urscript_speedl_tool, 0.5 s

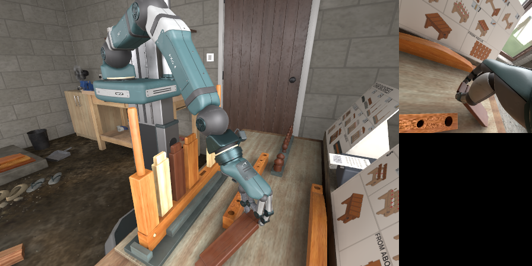R 120 334 357, 9 99 5, 54 -1 -84, 15, tips 15 26 124, 15 69 125, 6 45 63. Base. Camera 1199, -1 34 94, 100 2 0

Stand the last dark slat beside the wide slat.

speedl(in_tool([-0.016, 0.015, -0.089, -0.24, 0.70, 0.81]), a=5)
rq_move(255)
set_thumb([0.000, 0.000, 0.000])
set_index([0.000, 0.000, 0.000])
set_middle([0.000, 0.000, 0.000])
set_base([0.000, 0.000, 0.000])
